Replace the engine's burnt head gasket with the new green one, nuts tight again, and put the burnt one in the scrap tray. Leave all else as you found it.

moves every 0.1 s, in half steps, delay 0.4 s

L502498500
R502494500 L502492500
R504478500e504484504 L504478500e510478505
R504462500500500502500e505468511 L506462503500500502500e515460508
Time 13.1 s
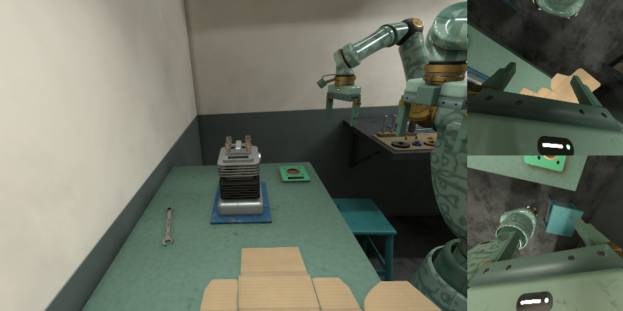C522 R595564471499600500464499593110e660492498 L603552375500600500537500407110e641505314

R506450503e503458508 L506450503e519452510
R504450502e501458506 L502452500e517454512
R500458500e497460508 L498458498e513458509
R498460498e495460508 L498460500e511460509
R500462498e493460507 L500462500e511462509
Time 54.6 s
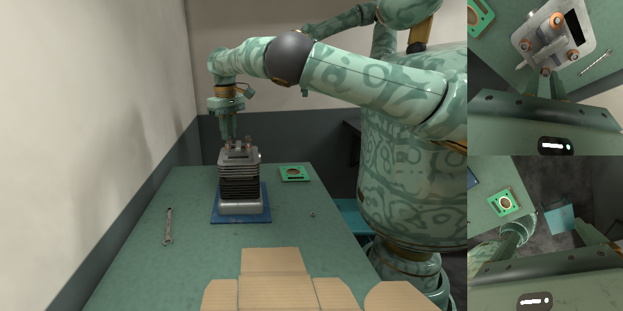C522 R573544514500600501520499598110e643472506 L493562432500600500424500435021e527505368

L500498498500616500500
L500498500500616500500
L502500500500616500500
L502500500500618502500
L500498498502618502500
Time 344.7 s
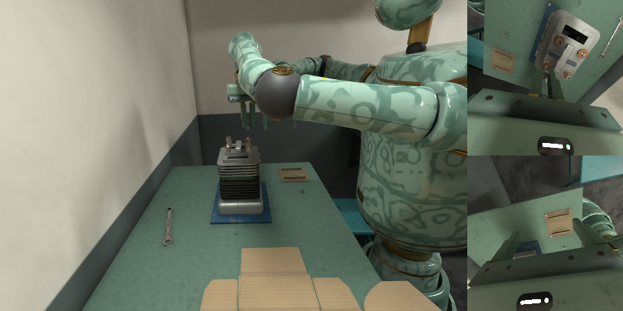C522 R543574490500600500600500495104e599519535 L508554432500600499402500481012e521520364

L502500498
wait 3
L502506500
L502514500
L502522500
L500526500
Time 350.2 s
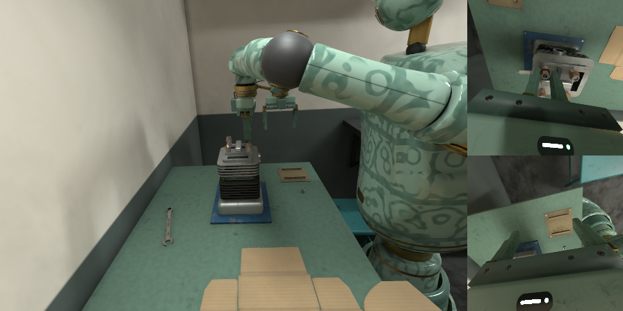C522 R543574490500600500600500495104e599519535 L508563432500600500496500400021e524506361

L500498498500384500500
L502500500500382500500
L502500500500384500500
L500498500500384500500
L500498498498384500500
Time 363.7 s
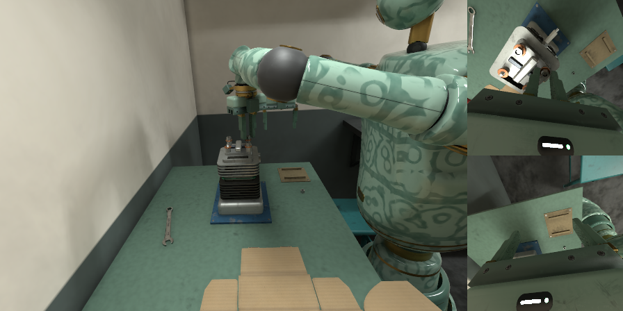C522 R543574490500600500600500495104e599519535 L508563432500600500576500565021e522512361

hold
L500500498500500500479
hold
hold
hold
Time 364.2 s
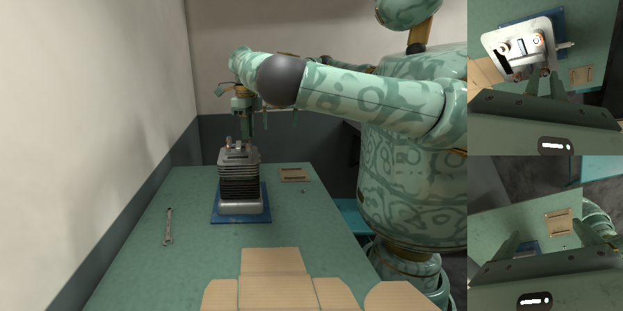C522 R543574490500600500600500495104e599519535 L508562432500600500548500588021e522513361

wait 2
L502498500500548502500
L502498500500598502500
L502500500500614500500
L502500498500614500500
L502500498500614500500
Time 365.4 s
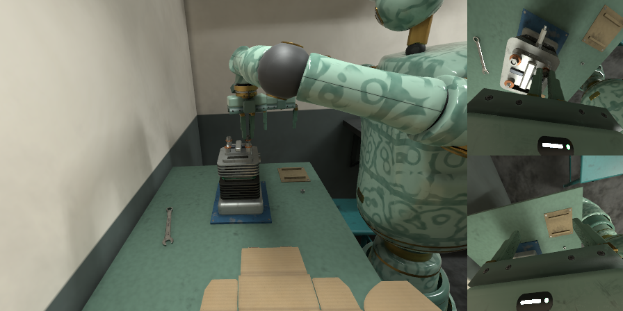C522 R543574490500600500600500495104e599519535 L508563432500600500600500495012e523508361

L502500498500614498500
L502500498500614500500
L502500498500614500500
L502500498500606500500
L502500498500566500500
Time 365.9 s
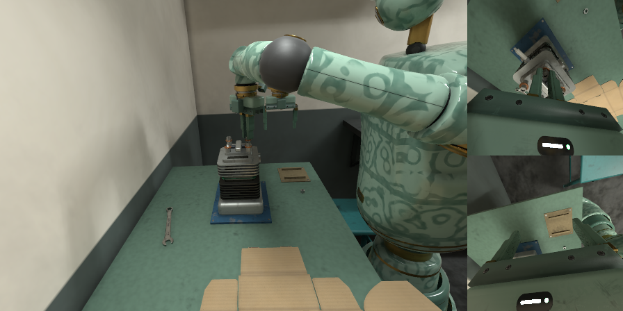C522 R543574490500600500600500495104e599519535 L508563432500600500551500414012e524507361

L502500498500524500500
L500500500500506500500
hold
hold
L500500500500502500510
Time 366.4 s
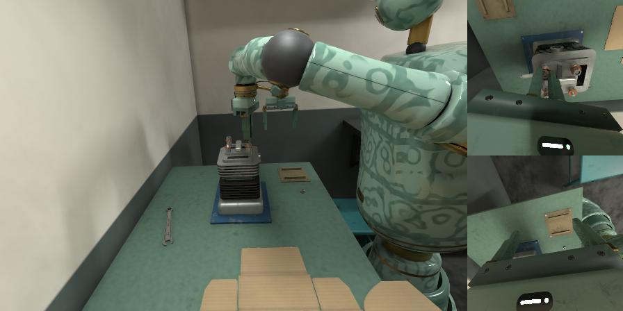C522 R543574490500600500600500495104e599519535 L508563432500600500462500407013e524505361

L500500500500502500508
hold
hold
L502498498
hold
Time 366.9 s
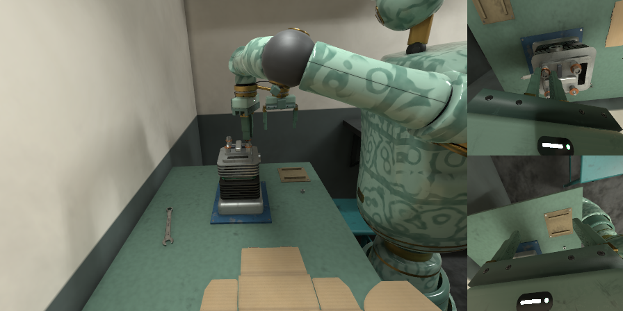C522 R543574490500600500600500495104e599519535 L508563432500600500460500408021e524505362

L500494500
L500488500
L502478498
L502466498
L510464499500488500500
L524474500500470500500
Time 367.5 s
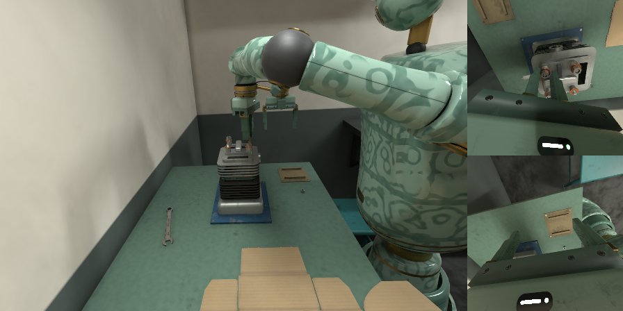C522 R543574490500600500600500495104e599519535 L508562432500600500460500408021e525504362

L542492500500448500500
L560514502500422500500e493512493
L568534501500406500500e486530499
L566550501500398500500
L560560500500396500503
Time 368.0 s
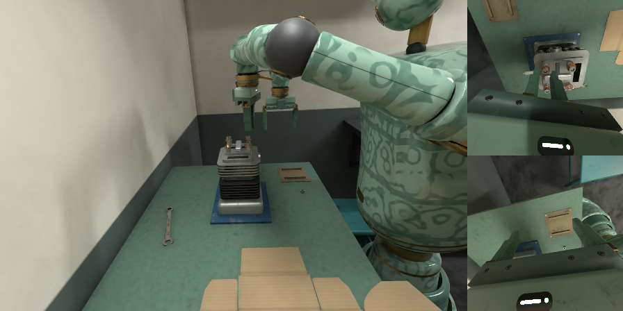C522 R543574490500600500600500495104e599519535 L511555432500600500470500405021e526500361

L554566501500396498500
L552570501500394498500
L552570501500394500500
L550570501500396500500
L548572501500396500500e496572518
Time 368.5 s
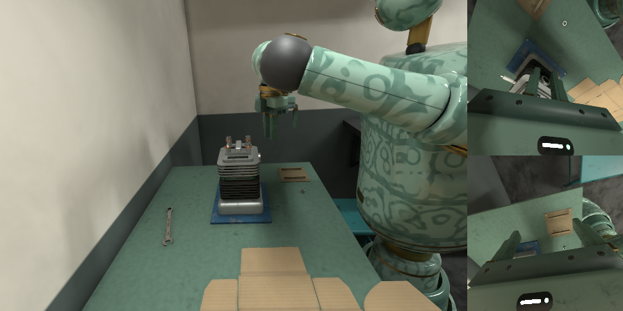C522 R543574490500600500600500495104e599519535 L529567433499600500562500421024e522511361

L550572499500394500500e500580518
L550570499500394500500
L546568501500402500500
L542564502500412500500
L532552499500432500500
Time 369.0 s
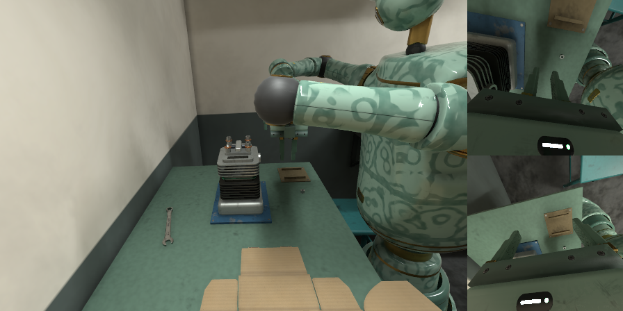C522 R543574490500600500600500495104e599519535 L543588433500600500600500509024e521529365

L518534500500460500500
L508518499500482500500
hold
hold
hold
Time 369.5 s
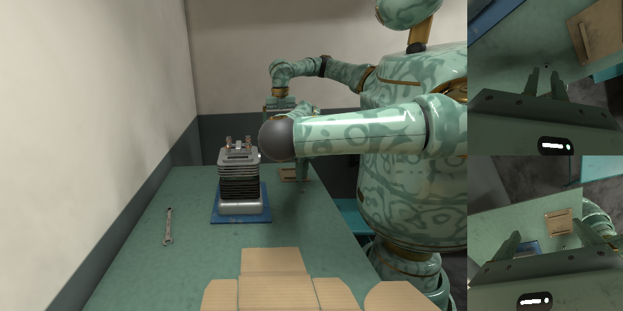C522 R543574490500600500600500495104e599519535 L554605434500600500563500577024e523545369

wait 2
L500506500
L500514500
L502522500
L502528500
L500528500
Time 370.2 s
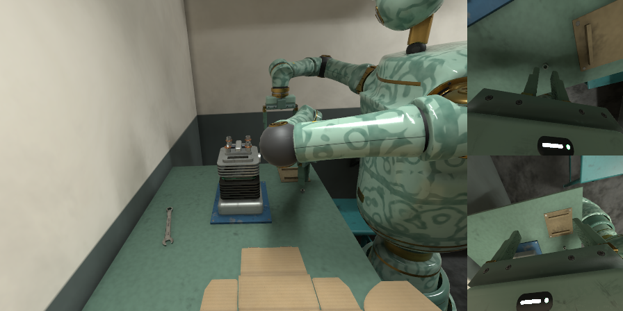C522 R543574490500600500600500495104e599519535 L554607434500600500560500580024e524546369

L500524500
L500516500
L500510500
hold
hold
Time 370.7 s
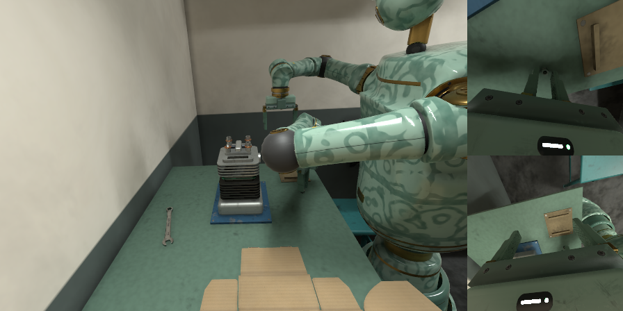C522 R543574490500600500600500495104e599519535 L554613434500600500560500580024e524550369

hold
L500498500500500500476
hold
hold
hold
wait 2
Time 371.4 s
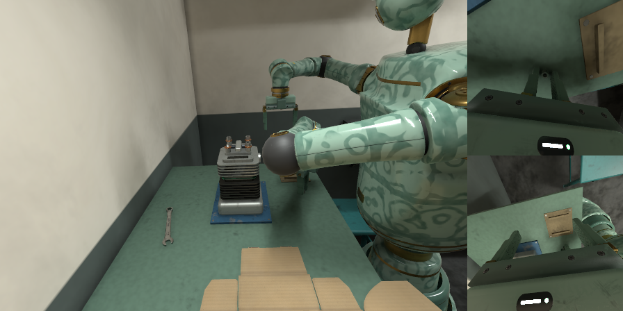C522 R543574490500600500600500495104e599519535 L554615434500600500560500580024e525551369

L502496498
L502488498
L500476500500498500500
L498464500500496500500
L492448497500482500500
L482432494500462500500e489476489
L471422491498442500500e488474483
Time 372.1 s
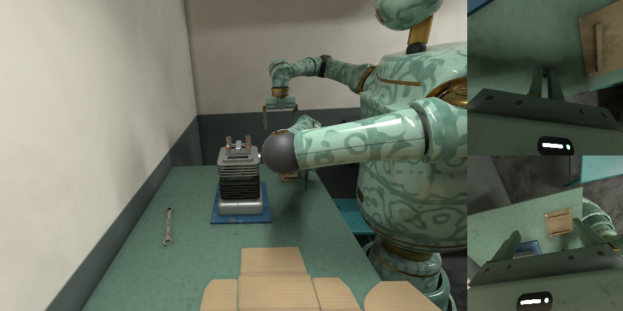C522 R543574490500600500600500495104e599519535 L554612434500600500559500581012e524549369

L457414488498424500500
L449410487500414500500
L441412484500410500500
L437414484498410500500
L437416484498412500500
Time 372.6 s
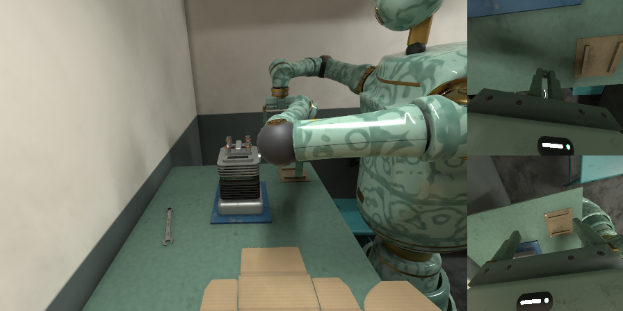C522 R543574490500600500600500495104e599519535 L547593432500600500520500598012e521542365

L437416484498412500500
L435418483500412500500
L432426481500412502500
L426440480498412502500
L416456479498414500500e502466484
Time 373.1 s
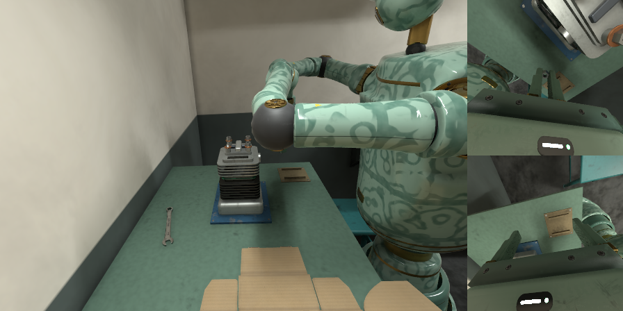C522 R543574490500600500600500495104e599519535 L532572428500600500445500584012e519533359

L406474476500414500500e500472480
L406486474500418502500e499484488
L412494477500424502500e500492496
L433500483500442502500e500498502
L463504490500468502500
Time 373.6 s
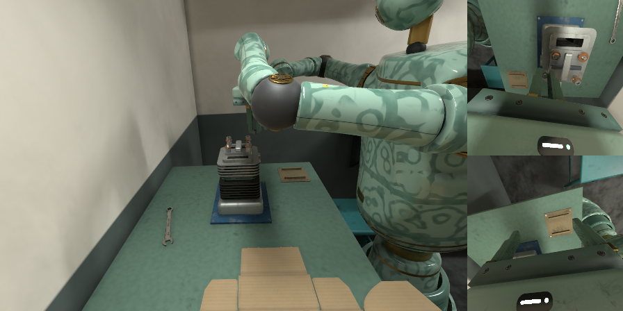C522 R543574490500600500600500495104e599519535 L508554421501600500400501505012e519520353

L484506496500488502500
hold
hold
L502500498500500500500
hold
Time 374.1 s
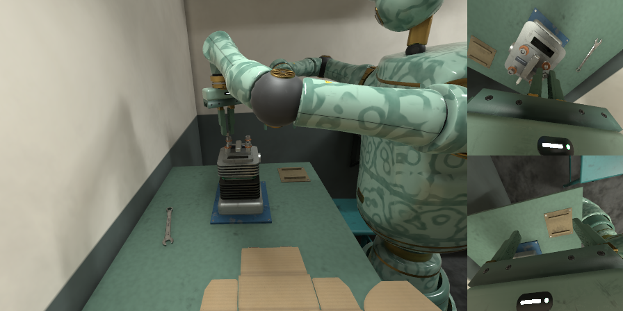C522 R543574490500600500600500495104e599519535 L493554417501600500408501462012e519520353

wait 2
L502506500
L502514500
L500522500
L500526500
L500524500
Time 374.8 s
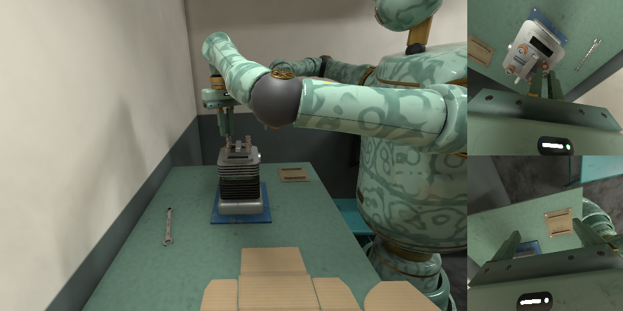C522 R543574490500600500600500495104e599519535 L493555417500600500408500461012e519520353

L500518498
L502510498
L502506500
L500504500
hold
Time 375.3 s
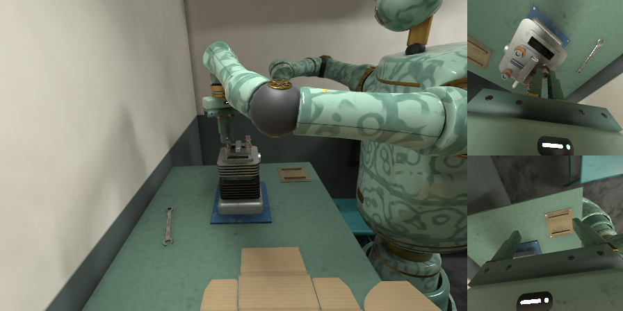C522 R543574490500600500600500495104e599519535 L493561417500600500408500461012e518525352

hold
L500504500500548500500
L500506500500594500500
L500506500500610500500
L500506500500612500500
L502506500500612500500
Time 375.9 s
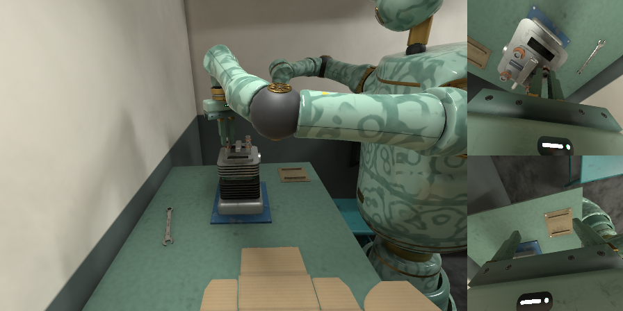C522 R543574490500600500600500495104e599519535 L493562417500600500403500475012e518524352

L502506500500612500500
L502506498500614500500
L502506498500614500500
L502506498500612500500e500496500
L502506498500612500500
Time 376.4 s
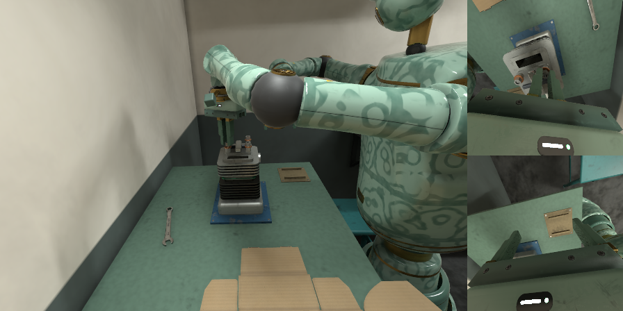C522 R543574490500600500600500495104e599519535 L492562417500600500430500571012e519518351

L502506498500612500500
L502506498500612500500
L502506498500612500500
L502506496500612500500
L502506496500614500500
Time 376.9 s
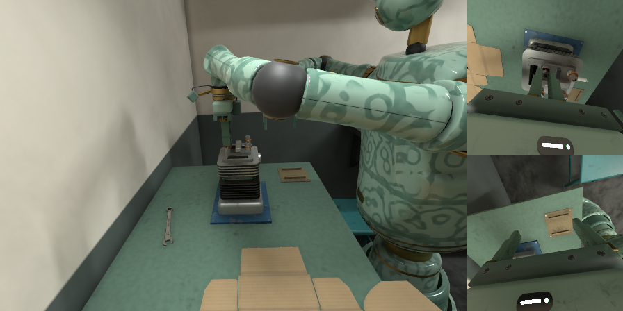C522 R543574490500600500600500495104e599519535 L492562417499600500529500596012e519515351

L502506496500612500500
L502506496500612500500
L502506496498612500500
L500506496498612500500
L500506496500612500500
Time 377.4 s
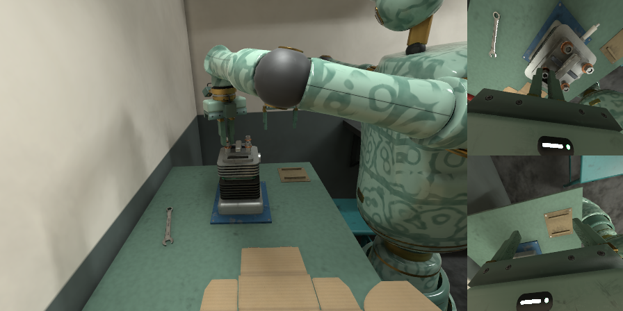C522 R543574490500600500600500495104e599519535 L493562418499600501598500521012e520511350

L500506496500612500500
L500506496500612500500
L500506496500614500500
L500506496498614500500
L500506498500612502500
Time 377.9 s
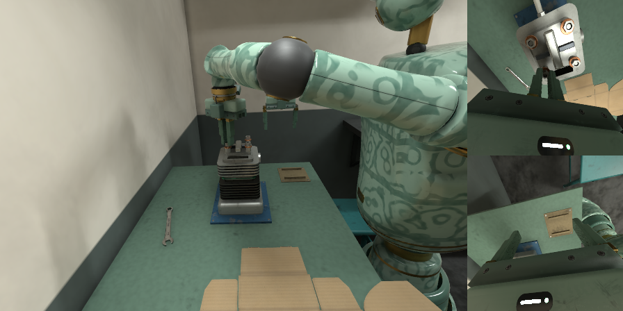C522 R543574490500600500600500495104e599519535 L493562418500600501573501432012e521508350

L500506498500604502510
L500506498498564500509
L500502500500522500500
L500498500500504500500
hold
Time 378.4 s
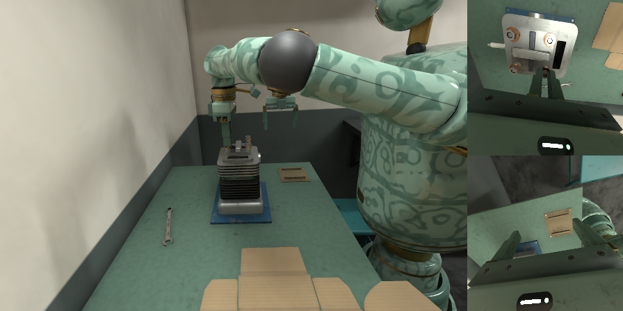C522 R543574490500600500600500495104e599519535 L493563417500600500468500405022e522506351

hold
hold
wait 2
Re500500502 L502498500500450500500e496510498
L502498500500400500500
L500500498500386500500
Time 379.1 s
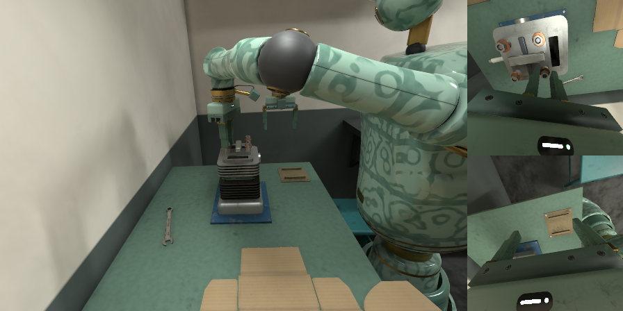C522 R543574490500600500600500495104e599519535 L493563417501600500459500409021e522506351

L500498498500384500500
L502498500500384500500
L502498500500384500500
L500498500500382500500
L500498500498382500500
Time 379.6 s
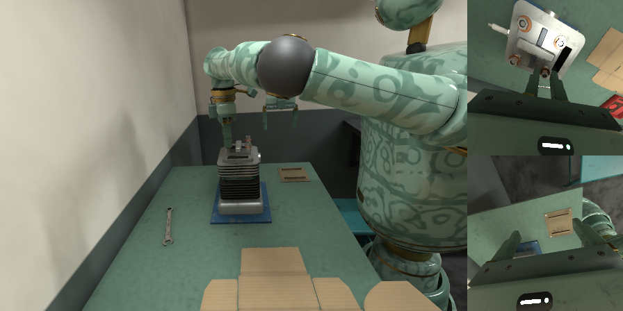C522 R543574490500600500600500495104e599519535 L493563417500600500538500408021e521508351

L502500498498384500500e496514502
L502500500500384500500
L500498500500384500500
L500498498500384500500
L502498498500384500500
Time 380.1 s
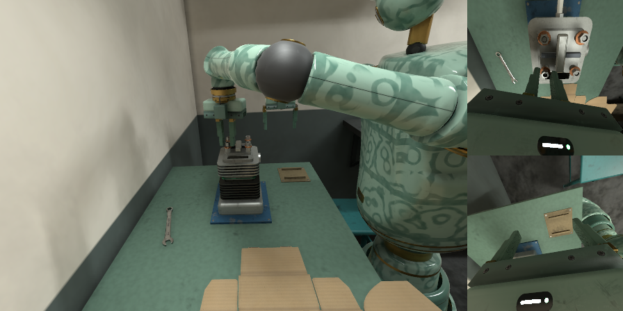C522 R543574490500600500600500495104e599519535 L493562417500600500600500494021e521510351

L500498500500384500500
L500500500498384500500e498516502
L502500500498384500500
L502498500500382500500
L502498498500382500500
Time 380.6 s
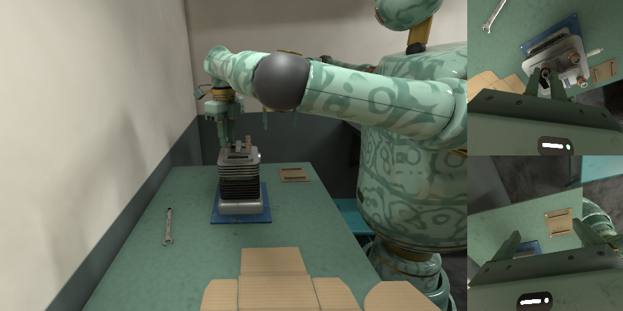C522 R543574490500600500600500495104e599519535 L493562417500600500559500581021e520513350

L500498498498384500500e498520500
L500500500498384500500
L502498500500384500500
L502498500500384500500
L500498498500384500500
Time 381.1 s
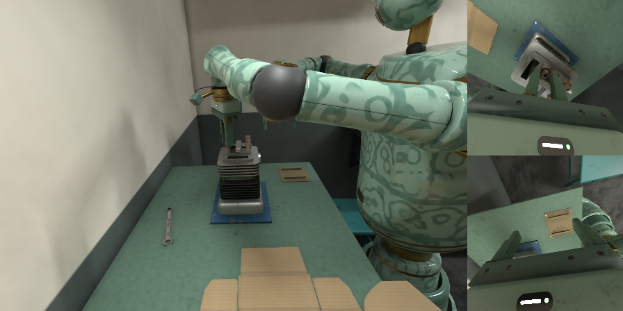C522 R543574490500600500600500495104e599519535 L493562417500600500452500588021e519517350

L500500500498392500500
L502500500498434500500
L502498500500478500479
hold
hold
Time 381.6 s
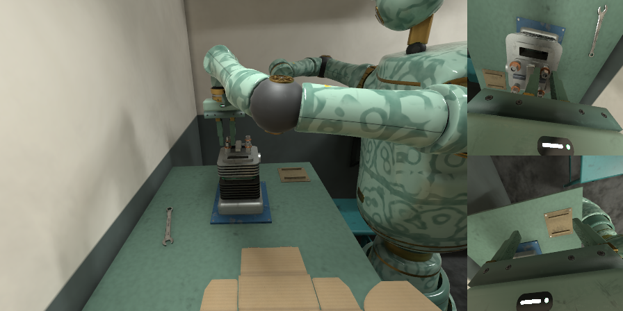C522 R543574490500600500600500495104e599519535 L492562417500600500401500487021e518522352

hold
L500500498500500500500
hold
hold
L500500498500550500500
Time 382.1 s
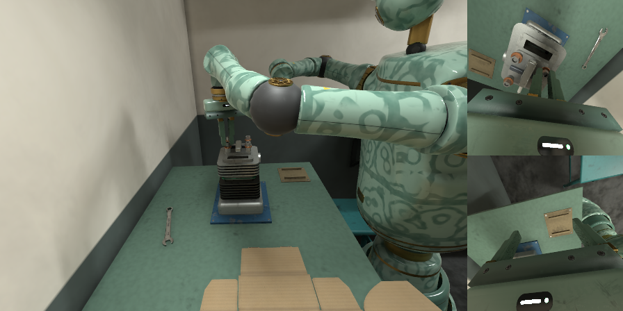C522 R543574490500600500600500495104e599519535 L493562417500600500403500478012e518523352

L500500498500600500500e500490500
L500500498500616500500
L502500498500616500500
L502500498502616502500
L502500498502618500500
L502500498500618500500
L502500498500618502500
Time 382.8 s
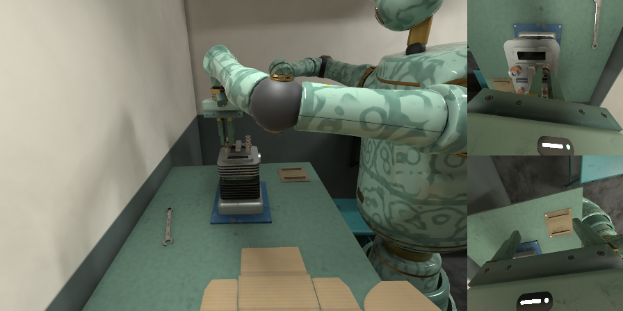C522 R543574490500600500600500495104e599519535 L493562417501600500411501546012e519520351

L502500498500618502500
L502500498500618500500
L502500498500618500500
L502500498500616500500
L502500496500616500500
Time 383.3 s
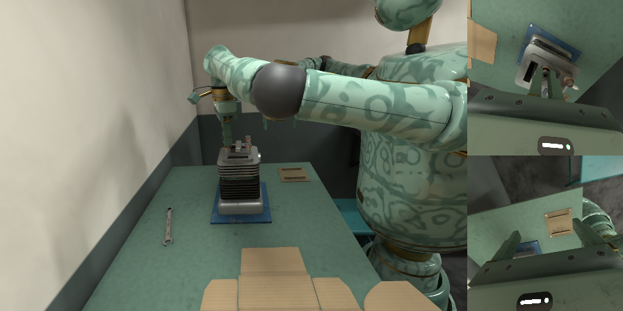C522 R543574490500600500600500495104e599519535 L493562417500600500502500600012e519514350

L502500496500618500500e502492498
L502500496500618502500
L502500496500616502500
L500500496500616500500
L500500496500618500500
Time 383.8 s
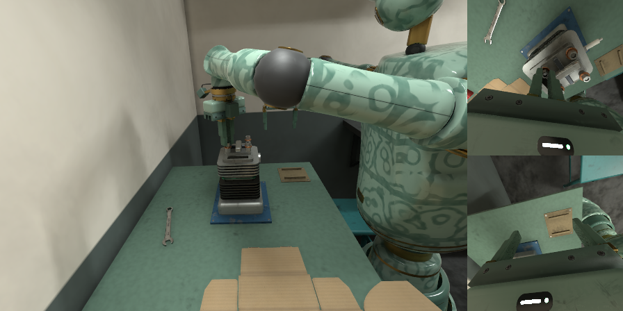C522 R543574490500600500600500495104e599519535 L493562417500600500586500552012e520511350

L500500498500618500500
L500500498500616500500
L500500498500616502500
L500500498500618502500
L500500498500618500500
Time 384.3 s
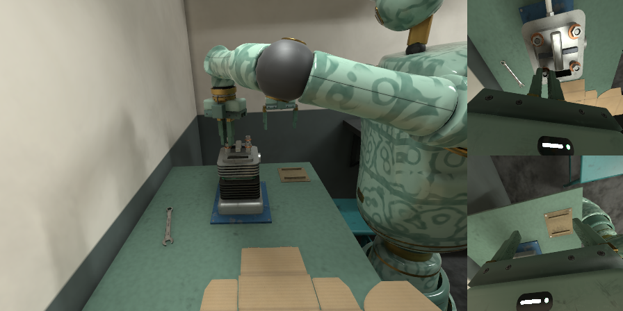C522 R543574490500600500600500495104e599519535 L493562417500600501577500436012e521508351

L500500498500608500510
L500500498500566500509
L500500498500522500500
hold
hold
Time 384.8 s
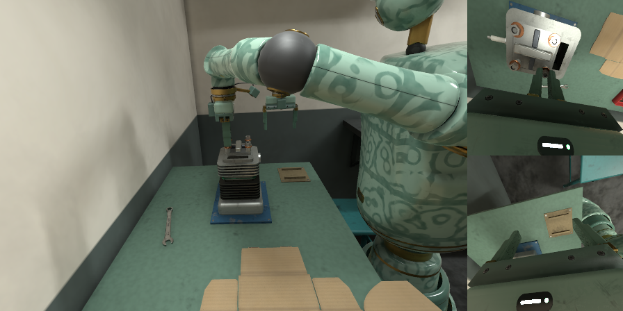C522 R543574490500600500600500495104e599519535 L493562417500600500487500401012e522506351

hold
L502498500500450500500e496508498
L502498500500402500500
L500500500500386500500
L500498500500384500500
L502498498500382500500
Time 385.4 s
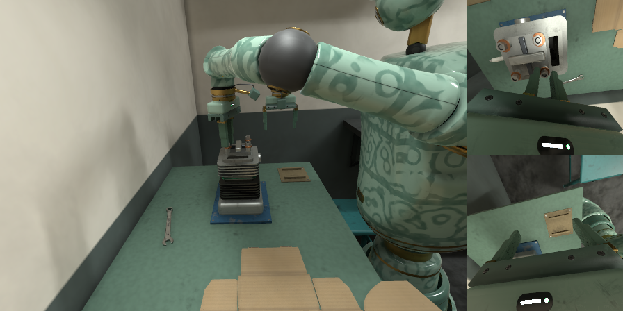C522 R543574490500600500600500495104e599520535 L493562417500600500464500407021e522506351

L502500498500382500500
L500500500498384500500
L500500500500384500500e494518501
L502498500500384500500
L502500498500384500500
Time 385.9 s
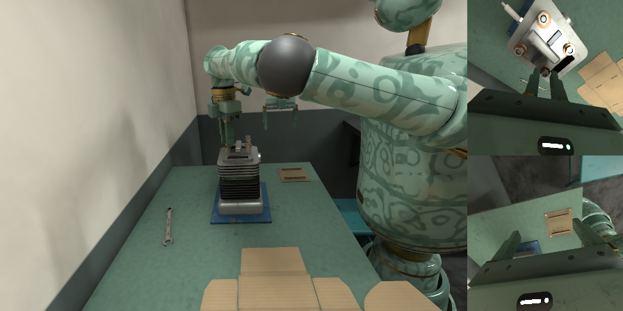C522 R543574490500600500600500495104e599520535 L493562417500600500567500425021e521508350

L500500500500384500500
L500498500500384500500
L500498498500382500500
L502498498500382500500
L502500500498384500500
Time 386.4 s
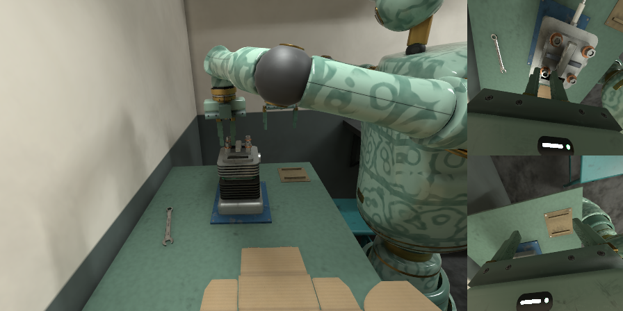C522 R543574490500600500600500495104e599519535 L493562417500600500599500516021e520511350

L500500500498384500500
L502500500500384500500e496520502
L502498498500384500500
L500500498500384500500
L500500500500384500500
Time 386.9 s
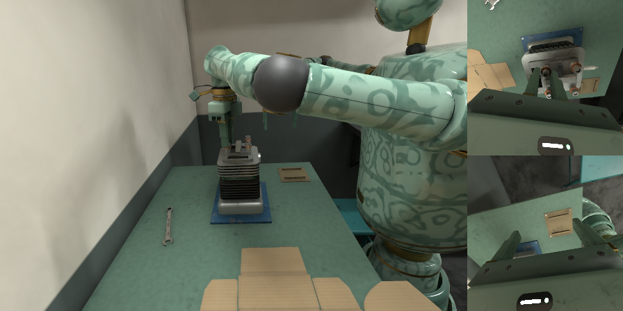C522 R543574490500600500600500495104e599519535 L493562417500600500529500596021e520514350

L502500500498384500500
L502500500498384500500
L500498500500384500500e498526504
L500498500500392500500
L502500498500432500500
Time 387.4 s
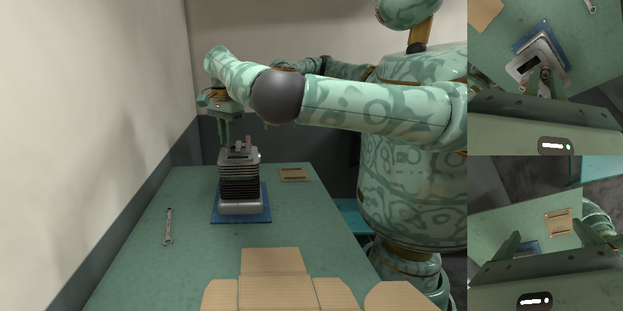C522 R543574490500600500600500495104e599519535 L493562417500600500419500559021e519519351

L502500500500476500479
hold
hold
hold
hold
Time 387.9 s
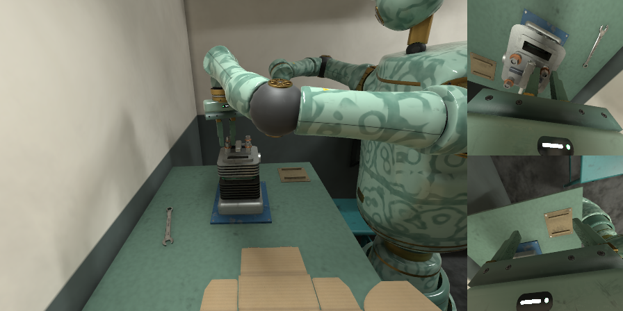C522 R543574490500600500600500495104e599519535 L493562417500600500403500477020e518524352

hold
L500498500500550500500
L500498500500600500500
L500498500500616500500
L502498500500616500500
L502498500502616500500
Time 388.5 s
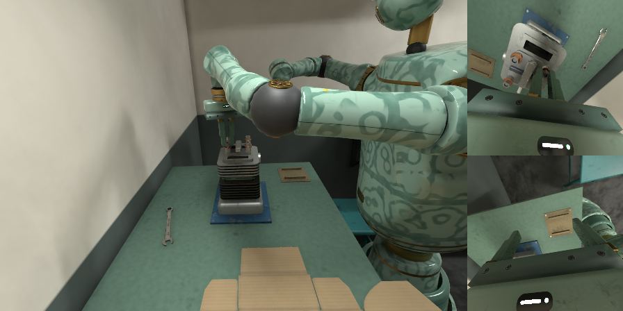C522 R543574490500600500600500495104e599519535 L493562417500600500400500492012e518523352

L502498500502616500500
L502498498500616502500
L502500498500616502500
L502500498500616500500e502490496
L502500498500616500500
